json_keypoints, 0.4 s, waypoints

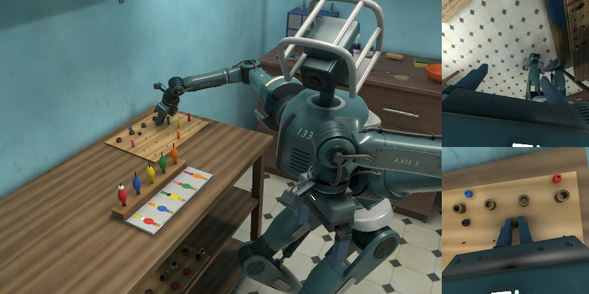R 382 -673 24, 34 -36 -87, -72 -70 0, 15. L 270 379 281, 0 0 -100, 0 -100 0, 110. Base. Camera 611 828 822, -27 -80 -53, -94 33 -2
{"right": {"points": [341.1, -629.6, 128.5, 394.9, -660.7, 24.4, 370.0, -684.8, 24.5]}, "left": {"points": [270.0, 378.9, 401.1, 270.3, 313.8, 281.1, 270.0, 443.8, 281.1]}, "base": [0.0, 0.0, 0.000]}

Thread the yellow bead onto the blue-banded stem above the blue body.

{"right": {"points": [346.3, -613.2, 145.3, 395.1, -649.2, 41.3, 380.4, -663.4, 41.3]}, "base": [-0.2, -0.1, 0.000]}
